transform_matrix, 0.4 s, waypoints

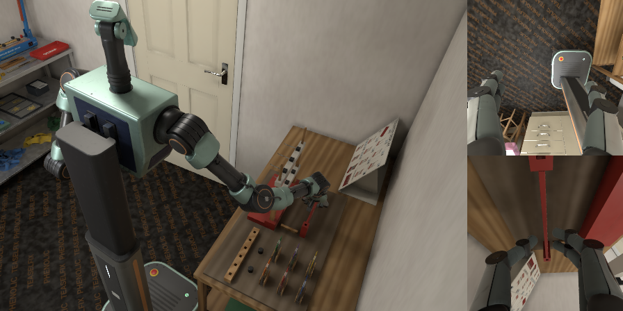R 538 -555 132, 40 4 -91, -10 99 0, 23, tips 0 -21 146, 12 19 147, -12 20 147. L 243 255 185, 0 4 -100, -5 -100 -4, 126, tips 0 75 145, 12 -74 147, -12 -74 147. Base. Camera -573 -780 1329, 65 38 -66, 55 -84 5
right matrix: -0.909 -0.103 0.404 0.538 -0.093 0.995 0.044 -0.555 -0.407 0.003 -0.913 0.132; gripper: 0.023; thumb: 0.000 -0.021 0.146; index: 0.012 0.019 0.147; middle: -0.012 0.020 0.147
left matrix: 0.999 -0.048 -0.001 0.243 -0.048 -0.998 0.045 0.255 -0.003 -0.044 -0.999 0.185; gripper: 0.126; thumb: 0.000 0.075 0.145; index: 0.012 -0.074 0.147; middle: -0.012 -0.074 0.147
base: 0.000 0.000 0.000

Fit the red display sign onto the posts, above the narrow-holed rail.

right matrix: -0.906 -0.102 0.411 0.536 -0.095 0.995 0.038 -0.553 -0.412 -0.004 -0.911 0.083; thumb: 0.000 -0.021 0.145; index: 0.012 0.020 0.147
left matrix: 0.999 -0.048 0.000 0.243 -0.048 -0.998 0.045 0.255 -0.002 -0.045 -0.999 0.185
